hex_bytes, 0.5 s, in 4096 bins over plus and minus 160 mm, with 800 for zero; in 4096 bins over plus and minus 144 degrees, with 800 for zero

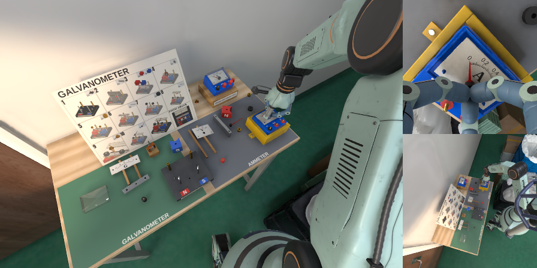R 274 592 456, 0 100 0, 70 1 72, 1, tips 0 -9 133, 7 4 133, -7 4 133. Base. Camera 677, 0 85 53, 100 0 0

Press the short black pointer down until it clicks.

800801854800800800FFF8008207E47E07ED7D982D7E77D6800800800
